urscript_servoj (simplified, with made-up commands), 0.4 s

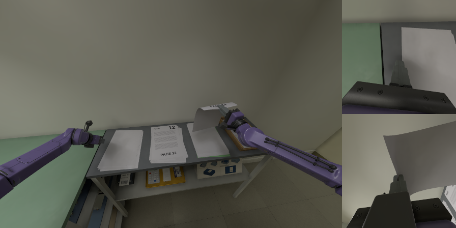R joints 85 88 88 118 -39 29 21, 615 -359 1169, 98 15 9, 9 1 -100, 2. L joints 86 56 80 75 75 49 -7, 689 357 931, 55 -15 -82, -27 -96 -1, 0. Torso joints 779. Base. Camera 137 -13 1510, 80 -12 -59, -15 -99 0
right: servoj([1.4789, 1.5365, 1.5312, 2.0682, -0.6815, 0.5043, 0.3621])
right: rq_move(250)
left: servoj([1.5070, 0.9713, 1.3960, 1.3099, 1.3075, 0.8561, -0.1256])
left: rq_move(255)
set_torso([0.779])
set_base([0.000, 0.000, 0.0000])

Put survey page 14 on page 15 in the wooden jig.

right: servoj([1.4804, 1.5416, 1.5022, 1.7410, -1.3439, 0.3614, 1.1325])
right: rq_move(255)
set_base([0.000, 0.000, -0.0004])
